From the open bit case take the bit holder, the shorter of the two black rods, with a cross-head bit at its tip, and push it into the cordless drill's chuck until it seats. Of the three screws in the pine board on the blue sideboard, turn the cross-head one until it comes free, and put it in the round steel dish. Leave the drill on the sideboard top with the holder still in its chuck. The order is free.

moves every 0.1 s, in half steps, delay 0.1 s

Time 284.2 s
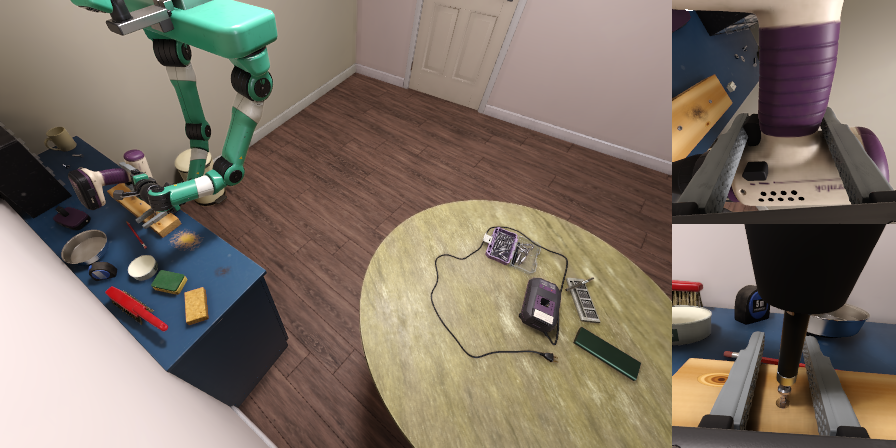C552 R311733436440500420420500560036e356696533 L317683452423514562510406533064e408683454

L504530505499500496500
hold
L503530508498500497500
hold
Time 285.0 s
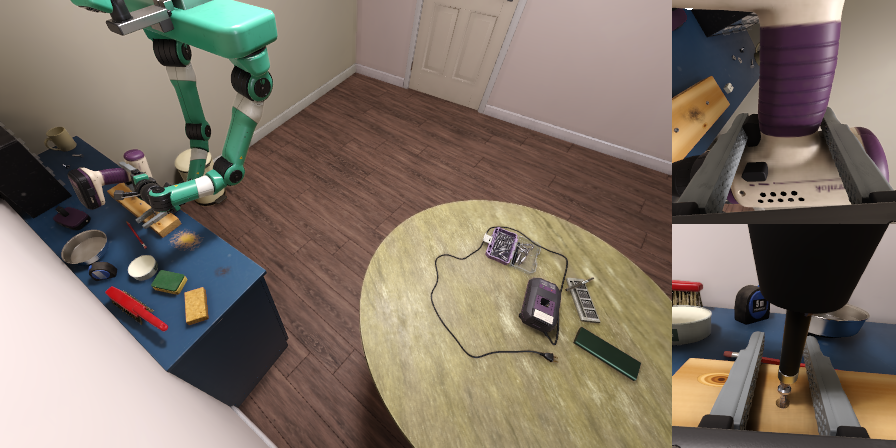C552 R311733436440500420420500560036e356696533 L317683453423513562511406532064e408684455

hold
hold
hold
hold
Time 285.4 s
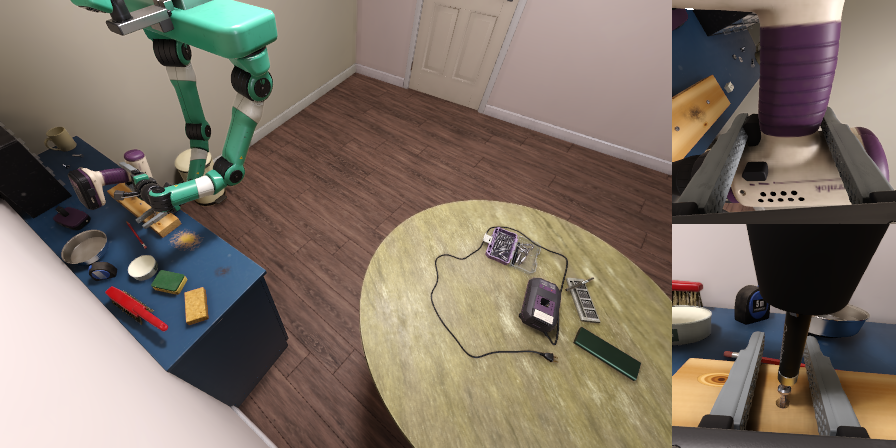C552 R311733436440500420420500560036e356696533 L317683452423513562511406532065e408684455

hold
hold
hold
hold
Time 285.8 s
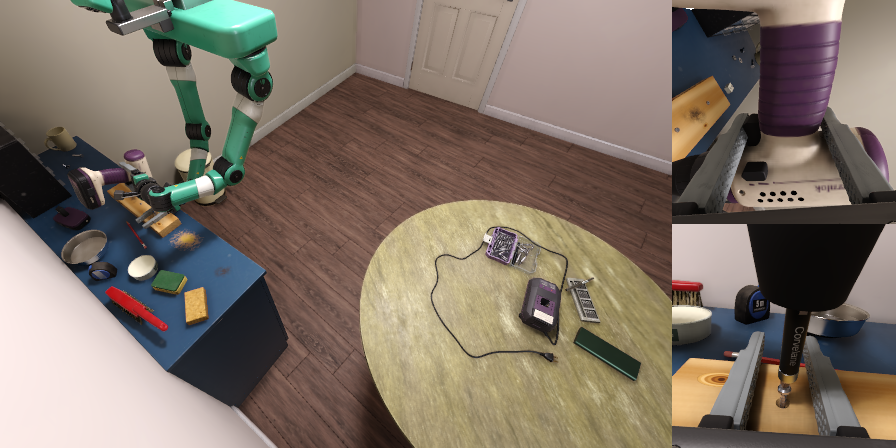C552 R311733436440500420420500560036e356696533 L317683452423513562510406532065e408684455

hold
hold
hold
hold
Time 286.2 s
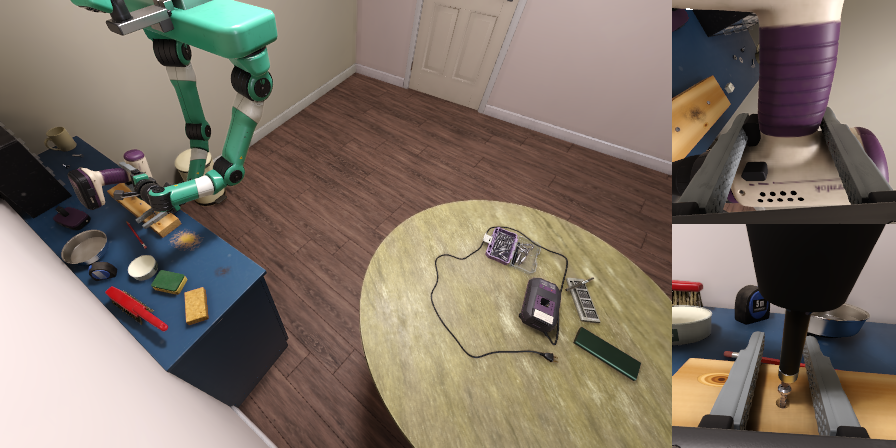C552 R311733436440500420420500560036e356696533 L317683452423513562510406532064e408683455

hold
hold
hold
hold
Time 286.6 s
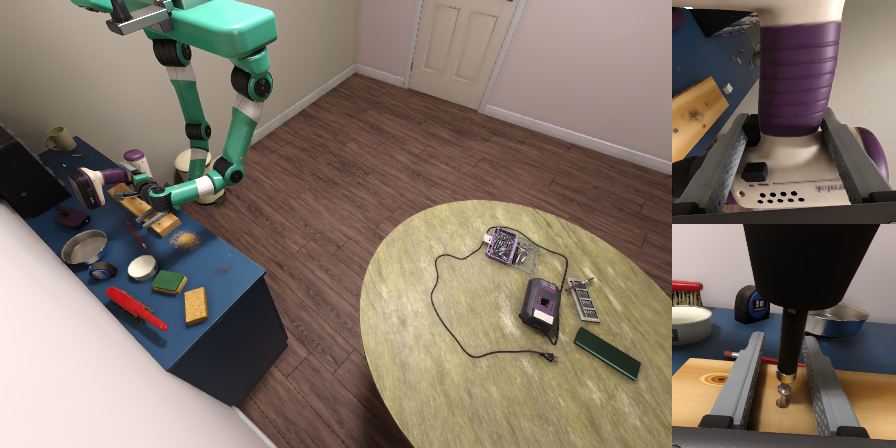C552 R311733436440500420420500560036e356696533 L317683452423512562511406532065e408684455

hold
hold
hold
hold
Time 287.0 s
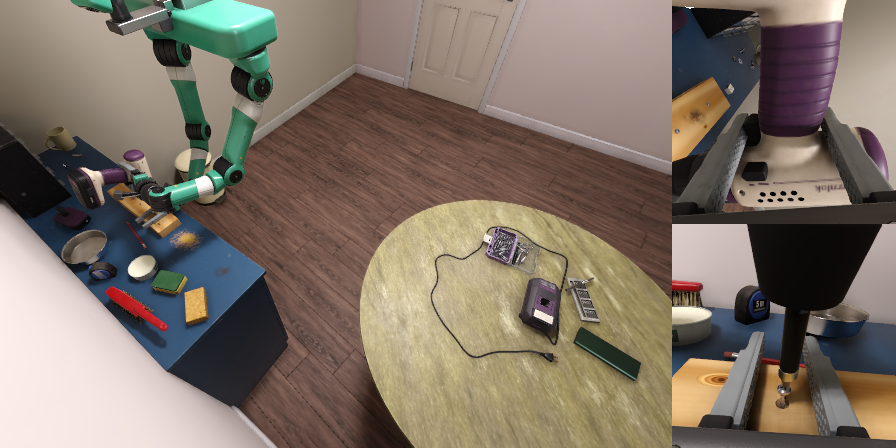C552 R311733436440500420420500560036e356696532 L317683452423513562511406532065e408683455

hold
hold
hold
hold
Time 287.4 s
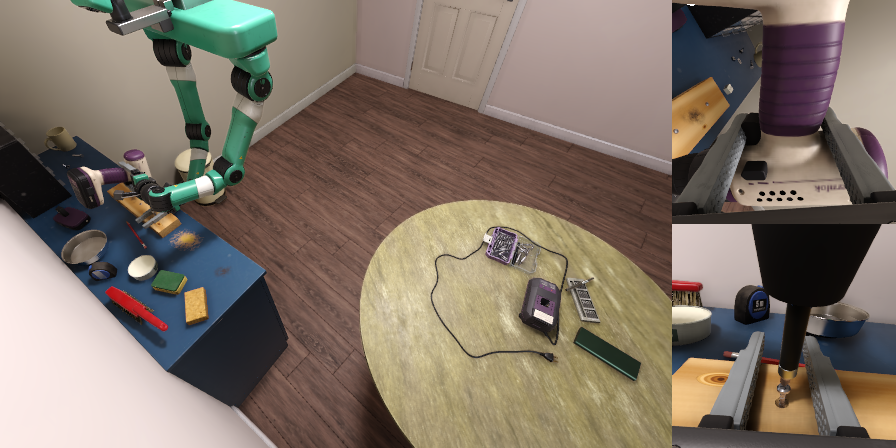C552 R311733436440500420420500560036e356696532 L317683452423513562511406532064e408683455

hold
hold
hold
hold
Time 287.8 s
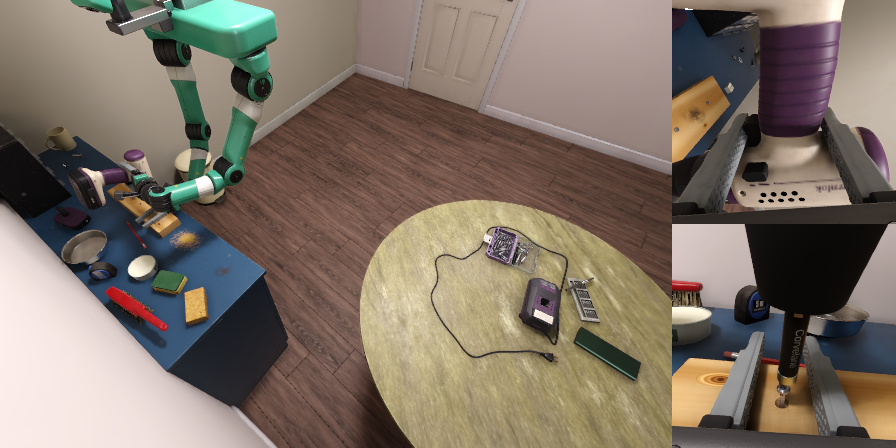C552 R311733436440500420420500560036e356696532 L317683452422512562511406533065e408684455

hold
hold
hold
hold
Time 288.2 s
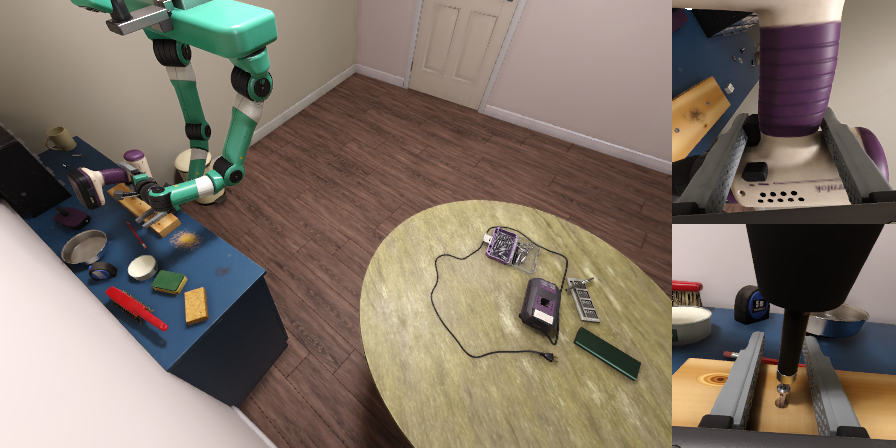C552 R311733436440500420420500560036e356696532 L317683452423513562510406532064e408684455

hold
hold
hold
hold
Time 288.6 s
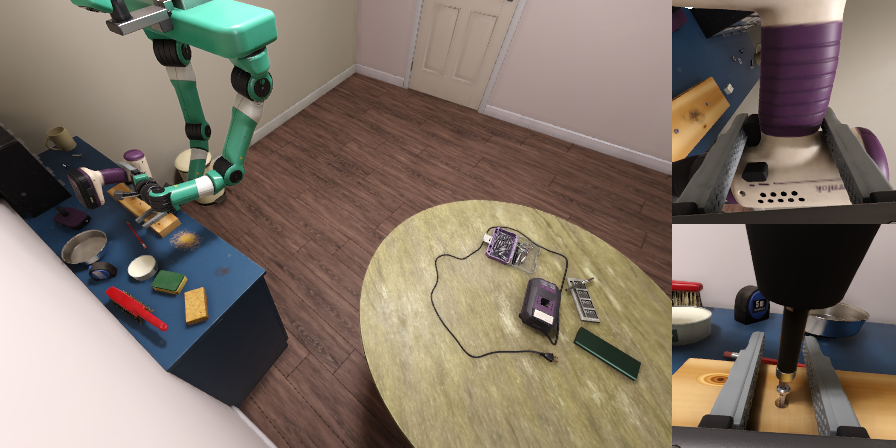C552 R311733436440500420420500560036e356696532 L317683453423513562510406532065e408684455

hold
hold
hold
hold
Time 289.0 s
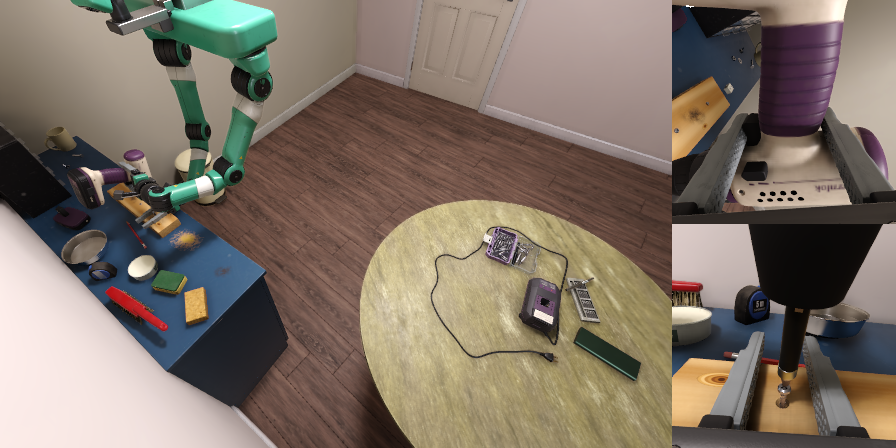C552 R311733436440500420420500560036e356696532 L317683452423513562511406533065e408683455

hold
hold
hold
hold
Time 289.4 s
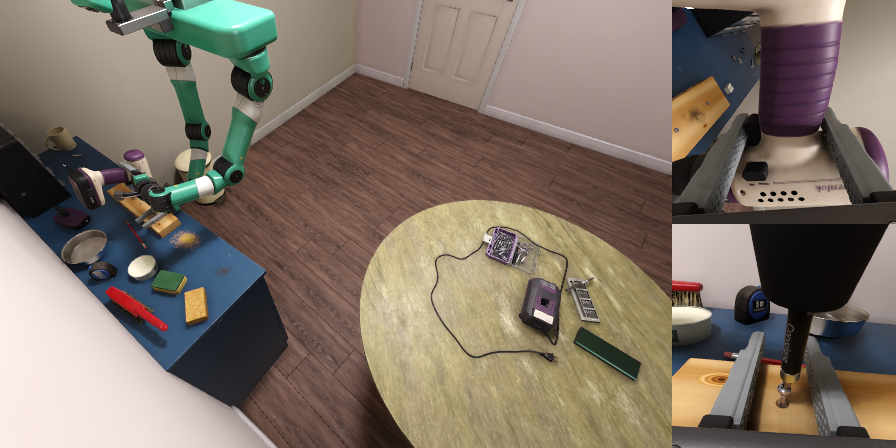C552 R311733436440500420420500560036e356696532 L317683452422512562511406532065e408684455

hold
hold
hold
hold
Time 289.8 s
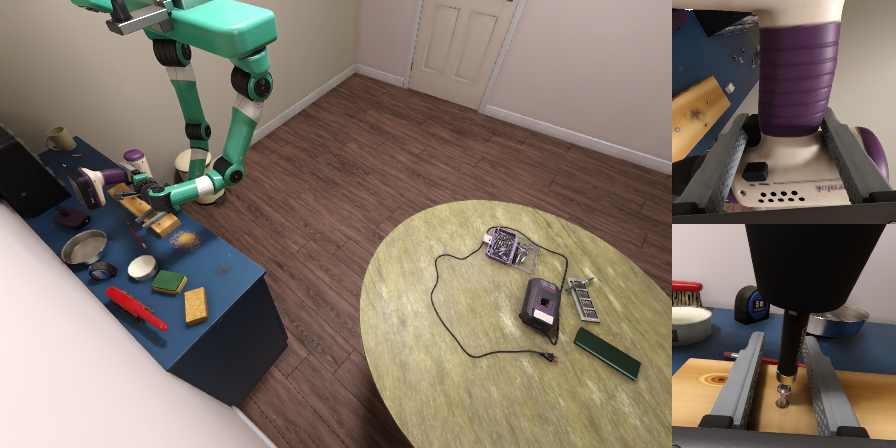C552 R311733436440500420420500560036e356696532 L317683452423513562511406533064e408683455

hold
hold
hold
hold
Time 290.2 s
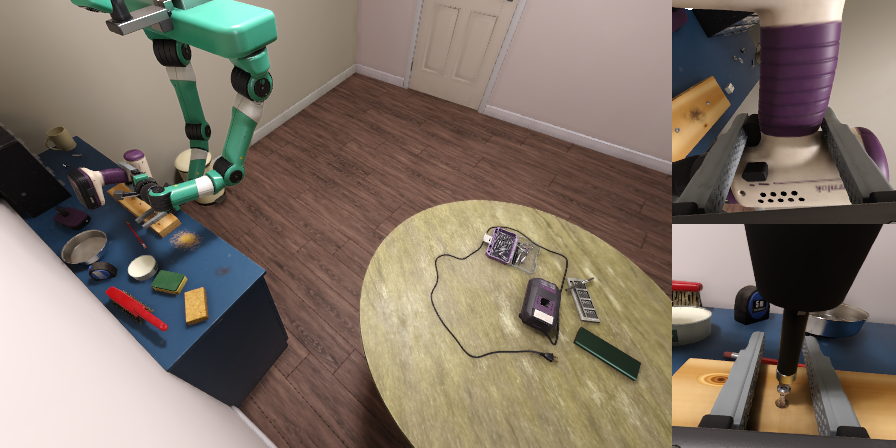C552 R311733436440500420420500560036e356696532 L317683452423512562511406532065e408684455

hold
hold
hold
hold
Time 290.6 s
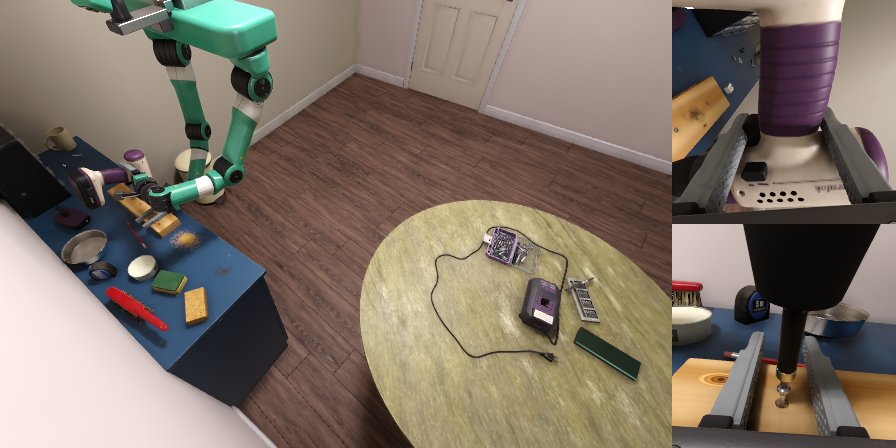C552 R311733436440500420420500560036e356696532 L317683452423513562510406532064e408683455

hold
hold
hold
hold
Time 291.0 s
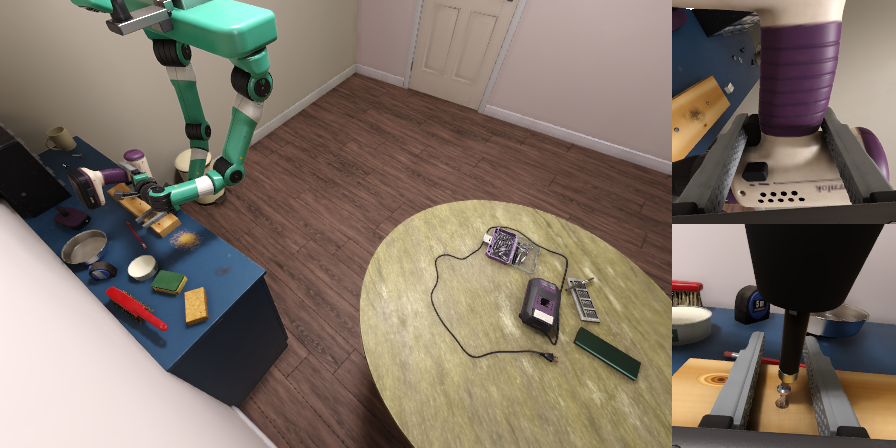C552 R311733436440500420420500560036e356696533 L317683452423512562511406532065e408684455

hold
hold
hold
hold
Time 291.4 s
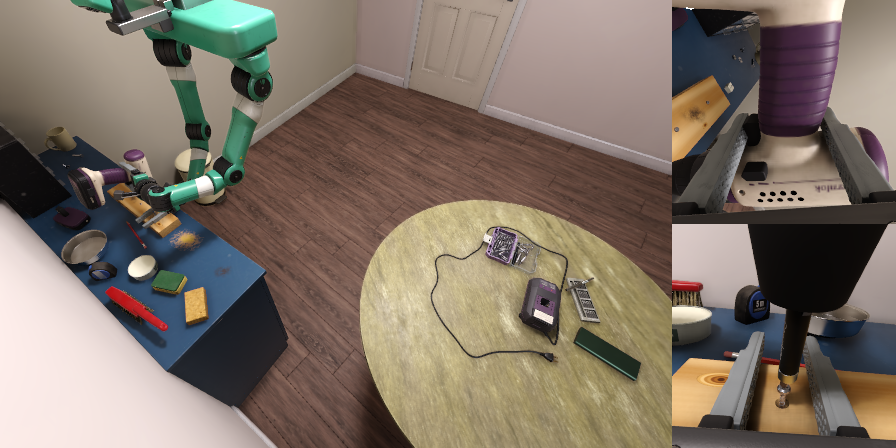C552 R311733436440500420420500560036e356696533 L317683452423513562511406533065e408683455

hold
hold
hold
hold
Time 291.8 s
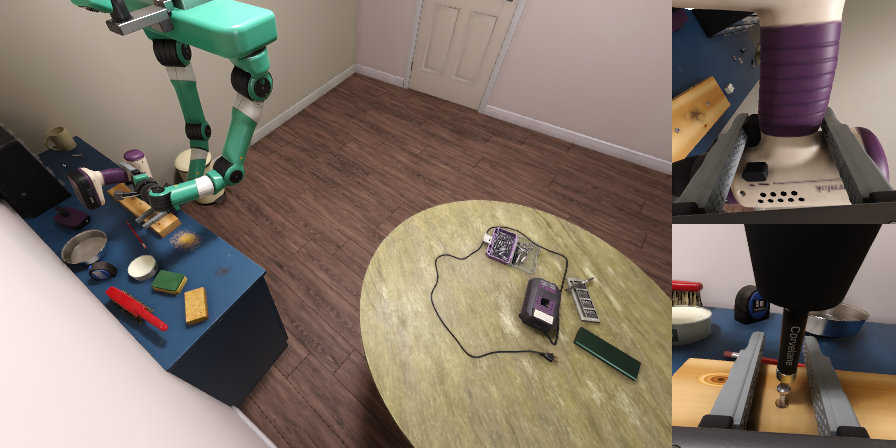C552 R311733436440500420420500560036e356696533 L317683452423513562511406532065e408684455

hold
hold
hold
hold
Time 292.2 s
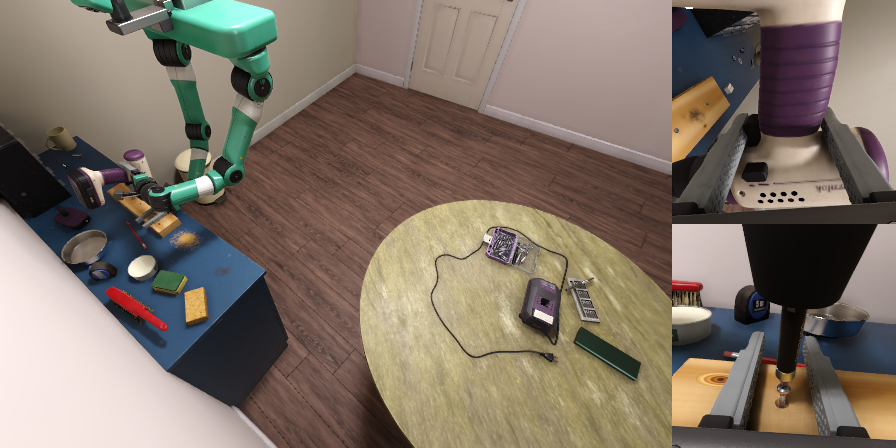C552 R311733436440500420420500560036e356696532 L317683452423513562510406532065e408683455

hold
hold
hold
hold
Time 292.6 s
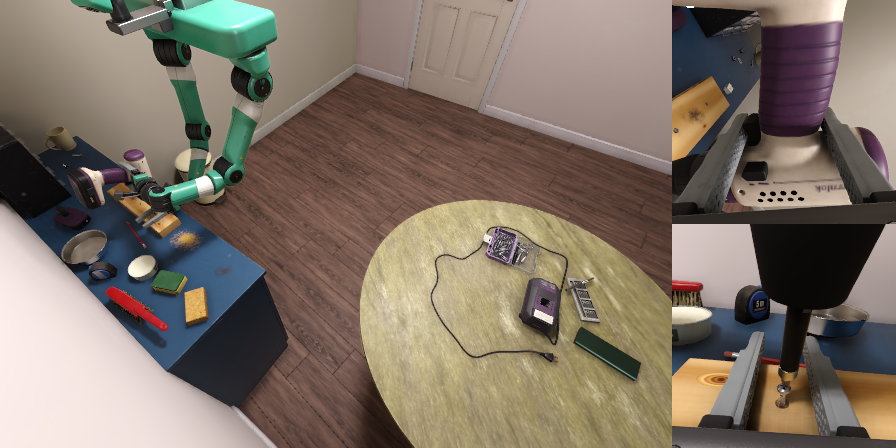C552 R311733436440500420420500560036e356696533 L317683452423513562511406532065e408684455

hold
hold
hold
hold
